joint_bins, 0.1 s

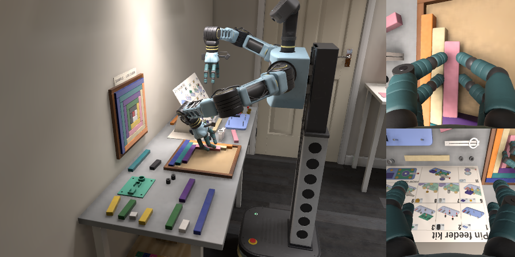R joints 112 26 -88 101 111 -97 -14, 409 -43 305, 0 0 -100, 0 100 0, 112, tips 19 -66 131, 19 66 131, -19 66 131, -19 -66 131. L joints 77 54 -102 99 112 -78 -56, 361 188 40, -45 -30 -84, -2 95 -33, 10, tips 18 15 130, 19 -12 129, -19 -17 130, -19 19 131. Torso joints 694. Base. Camera 93 1489 675, 24 -89 -38, -97 -26 -1

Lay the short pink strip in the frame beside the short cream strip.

128 128 128 128 128 128 128 255 128 128 128 128 128 128 128 128 128 128 128 128 128 128 128 128 128 128 128 45 128 130 129 128 124 129 128 124 129 128 131 129 128 128 128 128
